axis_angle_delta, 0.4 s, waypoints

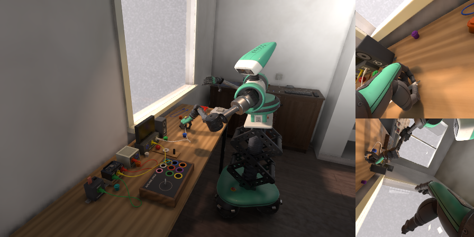R 514 -215 295, 85 51 -14, -44 82 35, 96, tips 15 -12 123, 21 106 124, 4 106 125, -13 107 122, -28 104 102. L 521 195 -4, -1 -1 -100, -90 -43 2, 0, tips 17 -35 106, 19 -58 108, 7 -43 69, -10 -40 61, -21 -40 55. Base. Camera -35 1515 746, 39 -82 -41, -90 -43 0

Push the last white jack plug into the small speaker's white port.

right position: 0.0 0.0 0.0; thumb: 0.0 0.0 0.0; index: 0.0 0.0 0.0; middle: 0.0 0.0 0.0; ring: 0.0 0.0 0.0; little: 0.0 0.0 0.0
left position: -0.2 0.6 1.2; rotation: -0.25 -0.23 0.94 1.4; gripper: 0.6; thumb: 0.0 0.4 0.0; index: 0.0 -0.4 0.0; middle: 0.0 0.0 0.0; ring: 0.0 0.0 0.1; little: 0.0 0.0 0.0
base: 0.0 0.0 0.0
